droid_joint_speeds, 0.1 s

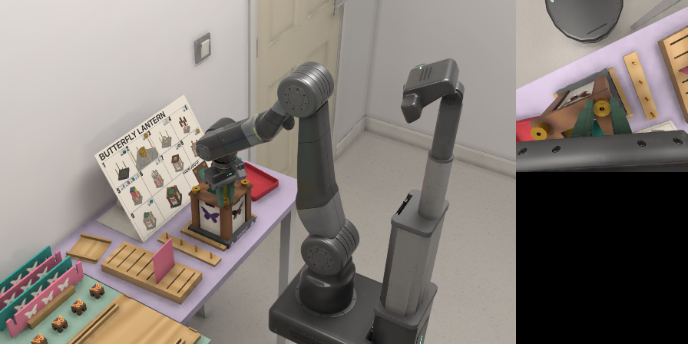R joints -1 19 106 0 55 -159, 422 -61 162, 0 0 -100, 35 94 0, 22. Torso joints 489. Base. Camera -444 1200 1378, 42 -69 -59, -85 -52 1

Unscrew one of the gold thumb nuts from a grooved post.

[0.00, 0.00, 0.00, 0.00, 0.00, 0.00, 0.69, 0.000, 0.000, 0.000, 0.00]
